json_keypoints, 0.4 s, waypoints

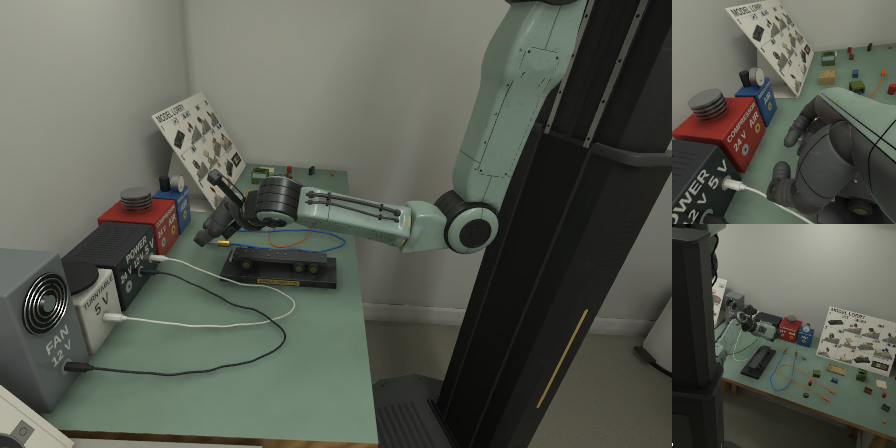R 576 -216 850, 69 -19 -70, -27 -96 0, 12, tips 22 34 129, 23 79 131, 8 52 89, -13 48 79. Base. Camera 524 531 1263, -28 -85 -46, -96 27 9
{"arm": {"points": [494.0, -193.0, 934.4, 580.9, -200.8, 850.4, 572.1, -231.6, 850.3], "thumb": [21.8, 34.4, 128.9], "index": [23.1, 78.5, 130.7], "middle": [8.1, 52.5, 89.4], "ring": [-13.3, 48.3, 79.4]}, "base": [0.0, 0.0, 0.000]}

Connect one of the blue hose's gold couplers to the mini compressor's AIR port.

{"arm": {"points": [459.6, -249.4, 936.8, 530.1, -255.4, 838.6, 521.2, -286.5, 839.4], "thumb": [21.7, 34.3, 128.9], "index": [23.0, 79.0, 130.7], "middle": [8.1, 52.2, 89.0], "ring": [-13.3, 48.2, 78.8]}}
